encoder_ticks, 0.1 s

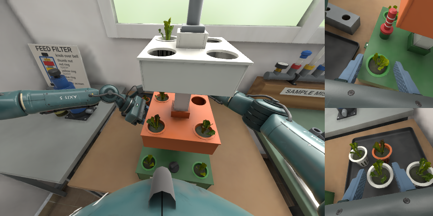R joints 73 16 -77 53 -61 54 -64, 619 28 82, 11 80 -59, 99 -13 0, 52. L joints 88 45 -102 105 -56 39 -54, 438 29 98, -2 -77 -64, -100 4 0, 61. Torso joints 263. Base. Head 0 42. Camera 113 0 467, 74 0 -67, 0 -100 0
2884,2233,1171,2652,1358,2665,1322,52,3052,2560,889,3246,1416,2489,1437,61,263,0,0,2048,2047,2529

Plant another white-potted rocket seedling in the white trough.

2916,2288,1180,2721,1366,2704,1350,50,3085,2576,899,3249,1425,2535,1448,61,263,0,0,2048,2047,2528
